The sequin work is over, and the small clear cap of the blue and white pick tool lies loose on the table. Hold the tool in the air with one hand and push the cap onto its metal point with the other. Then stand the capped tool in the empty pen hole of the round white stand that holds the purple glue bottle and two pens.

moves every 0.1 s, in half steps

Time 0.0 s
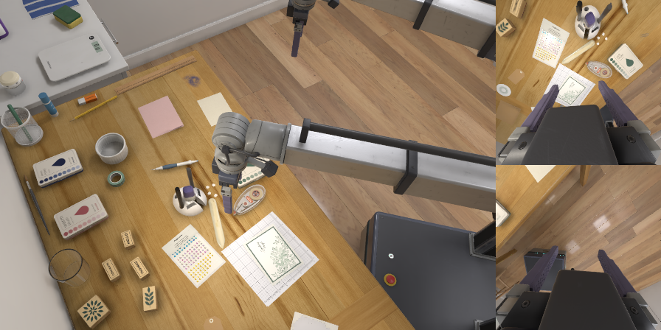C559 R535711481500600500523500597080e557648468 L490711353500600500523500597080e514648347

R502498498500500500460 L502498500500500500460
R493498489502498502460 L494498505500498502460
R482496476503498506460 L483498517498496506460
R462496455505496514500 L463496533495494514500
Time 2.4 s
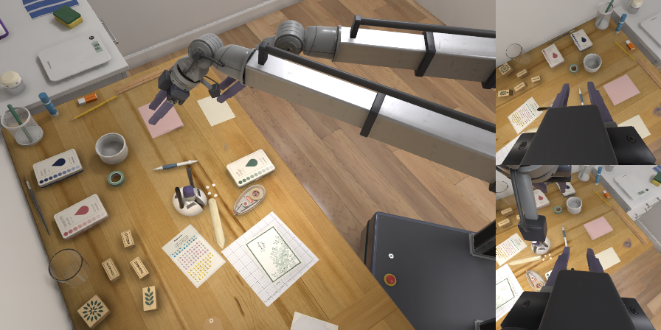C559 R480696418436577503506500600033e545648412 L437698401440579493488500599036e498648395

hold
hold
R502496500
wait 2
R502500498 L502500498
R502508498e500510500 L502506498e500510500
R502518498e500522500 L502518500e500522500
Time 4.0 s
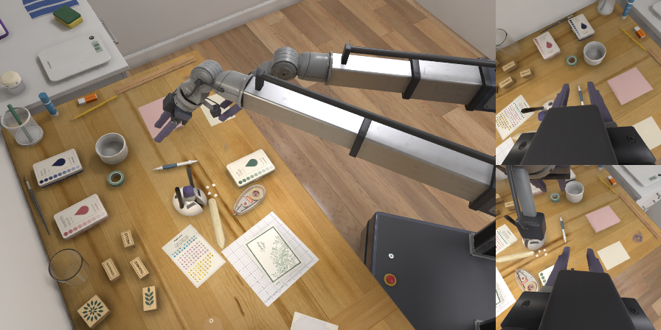C559 R480717418437578503506500600033e544667413 L437719401441581493488500599036e497667395

R502550500e498548500 L502550500e498548500
R502554500e498548500 L502552498e498548498
R502552500e498546500 L502552498e498546498
R500550498e498546500 L500550498e498546500
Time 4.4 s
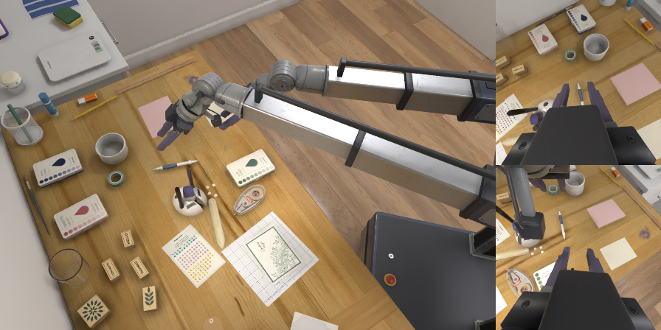C559 R480727418437578503506500600033e544677413 L437729401441581493488500599036e497677394

R502550498e498546500 L502550500e498546500
R502550498e498546500 L502550500e500546500
R502550500e498548500 L502550500e500548500
R500550500e498546500 L502550500e500546500
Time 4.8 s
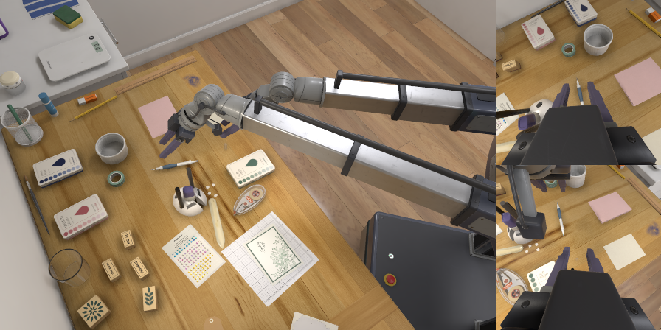C559 R480737418437578503506500600033e544687413 L437739401441580493488500599036e497687395

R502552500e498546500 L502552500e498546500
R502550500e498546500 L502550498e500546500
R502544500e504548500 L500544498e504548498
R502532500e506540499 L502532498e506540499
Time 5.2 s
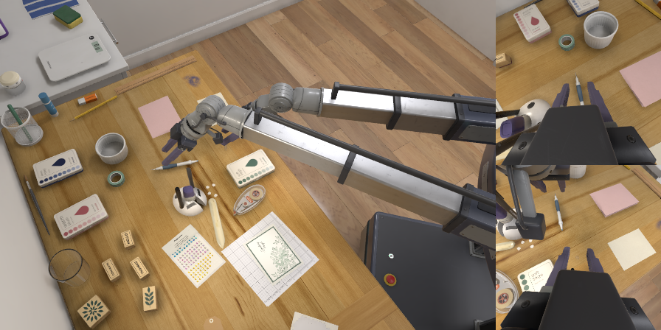C559 R480746418436577503506500600033e544697413 L437748401440580493488500599036e497697394

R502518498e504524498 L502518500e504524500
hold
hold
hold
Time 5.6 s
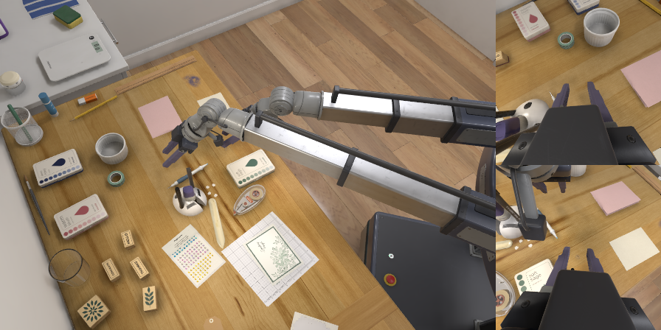C559 R480748418436576503506500600033e545700412 L437750401440579493488500599036e498700395

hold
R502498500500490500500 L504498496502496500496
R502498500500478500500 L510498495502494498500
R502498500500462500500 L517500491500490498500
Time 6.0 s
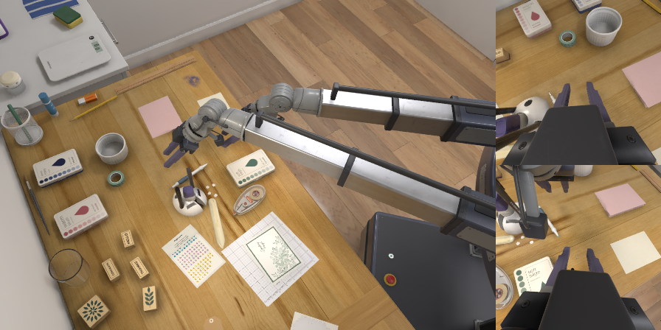C559 R480748418436577497495500600033e545700415 L438750400440580492485500599032e498700394

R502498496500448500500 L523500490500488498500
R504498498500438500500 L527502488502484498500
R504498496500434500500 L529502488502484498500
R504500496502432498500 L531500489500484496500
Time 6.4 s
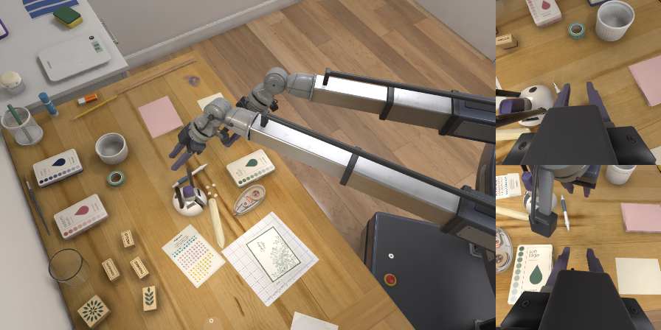C559 R480748418442577474459500591033e541700428 L443751398443581487476499597032e501700395

R502500496502432498500 L531500489500484496500
R502498498502432498500 L531500491500482498500
R504500498500432500500 L531500493500482498500
R504500496500430500500 L531498493500482498500
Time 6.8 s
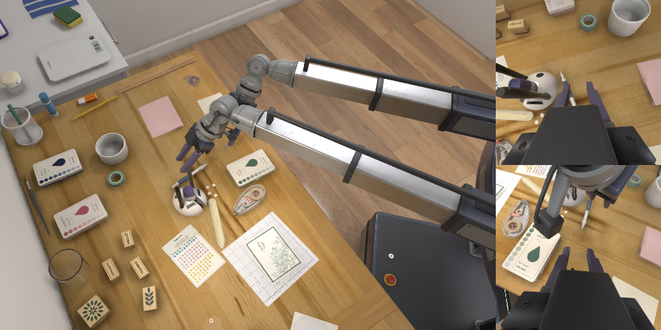C559 R481749417463578449419500558033e530700440 L450752396447582479463500593032e505700397

R504498496502432498500 L531498491500482500500
R502498496502434498500 L529496490500482500500
R504498496502440500500 L527496492500484500500
R502498498500454500500 L521496494500488500500
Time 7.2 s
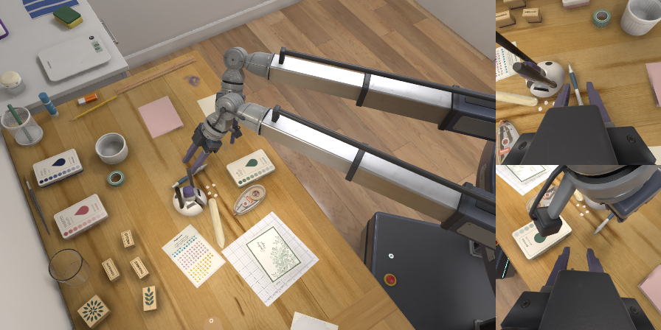C559 R481749417489579439402499517033e514700447 L455751395449582473453500588032e508700399

R502498498500470500500 L514496497500490500500
R502498498500484500500 L508496499
hold
hold
R502498498500500500500
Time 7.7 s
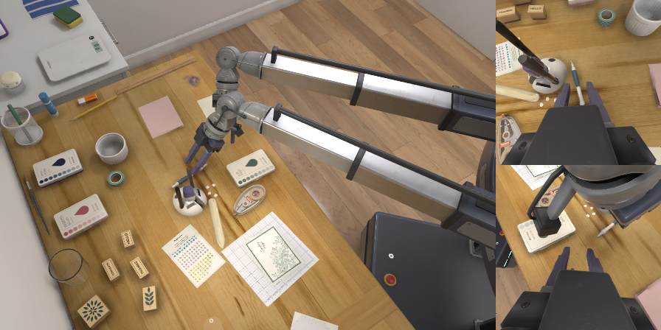C559 R481749417495579439400500507033e508700448 L456751394450582472450500586032e509700400

hold
hold
L502498498
R502506500e500510502 L502506498e500510500
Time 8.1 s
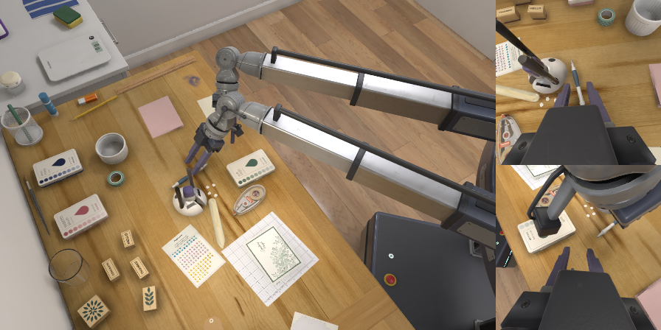C559 R481750417495579439400500507033e508700447 L456752394451582472450500587032e509700400

R502524500e500528502 L502522498e500528500
R502538500e500542500 L500538500e500542502
R500542500e498544500 L500542500e500544502
R500532498e498536500 L502532500e500536502
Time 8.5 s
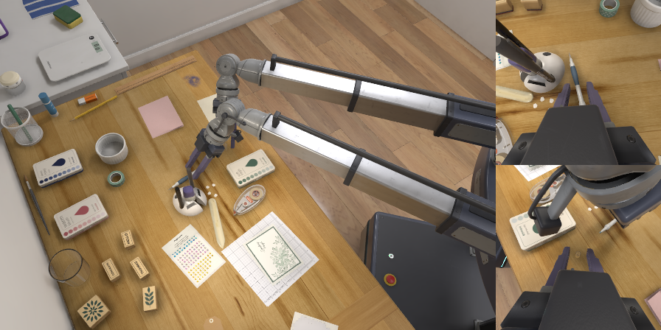C559 R481757417495579439400500507033e508707448 L456759394450582472450500587032e509707400

R502516498e500520500 L502514498e502520500
hold
hold
hold
hold
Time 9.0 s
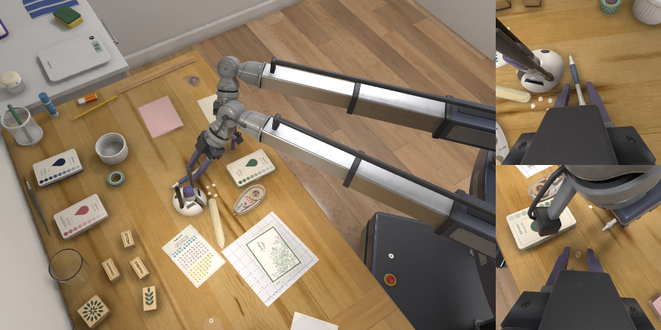C559 R481759417495579439400500507033e508709447 L456761394450582471450500587032e509709400

R500496500500500500466 L502496500500500500468
hold
hold
hold
hold
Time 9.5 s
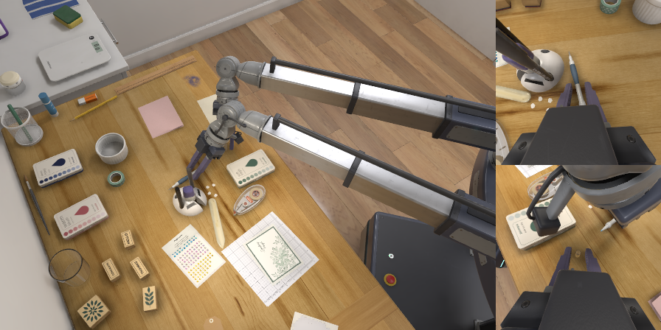C559 R481759417495579439400500507027e508709448 L456761394450582471450500587025e509709400

hold
hold
hold
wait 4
R502496496
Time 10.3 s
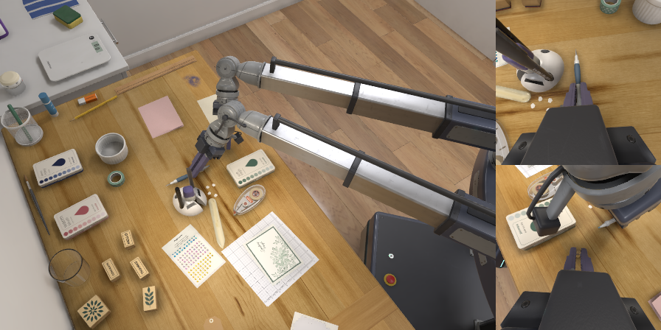C559 R481759417495579439400500507008e508709448 L456761394450582471450500587008e509709400

hold
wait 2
R502494500
R502488500e500490500 L502488498e500490500
R502474500e500478500 L502474498e500478500
